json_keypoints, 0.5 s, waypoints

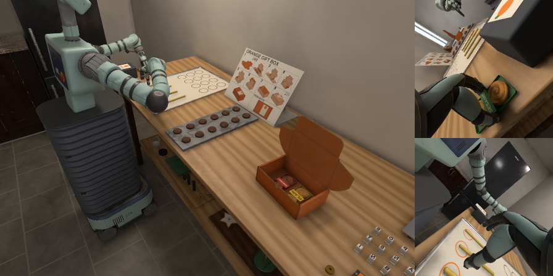R 316 -107 142, 3 37 -93, 8 92 37, 72, tips 13 -3 105, 17 81 106, 3 81 105. L 538 340 14, 14 -1 -99, 6 100 0, 49, tips 13 -8 104, 18 -69 105, 4 -70 105. Base. Camera -267 -1363 757, 50 61 -61, 77 -63 0
{"right": {"points": [311.9, -151.2, 253.6, 312.1, -149.1, 125.2, 319.5, -64.4, 159.2], "thumb": [12.8, -2.7, 104.6], "index": [17.4, 81.5, 105.7], "middle": [3.3, 81.4, 105.3]}, "left": {"points": [521.4, 340.5, 133.0, 540.1, 374.2, 14.2, 536.1, 305.3, 14.1], "thumb": [12.6, -7.7, 104.5], "index": [18.1, -68.9, 104.9], "middle": [3.5, -69.7, 104.9]}, "base": [0.0, 0.0, 0.000]}

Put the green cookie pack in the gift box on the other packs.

{"right": {"points": [311.3, -151.2, 253.5, 312.1, -148.9, 125.1, 319.9, -64.5, 159.1], "thumb": [12.1, -2.7, 104.6], "index": [17.1, 80.8, 105.4], "middle": [3.3, 80.9, 105.7]}, "left": {"points": [520.5, 339.7, 175.3, 538.8, 366.1, 56.6, 535.7, 311.9, 56.5], "thumb": [13.6, -18.4, 104.5], "index": [17.0, -61.0, 105.0], "middle": [3.5, -64.8, 104.4]}, "base": [0.4, 0.0, -0.001]}
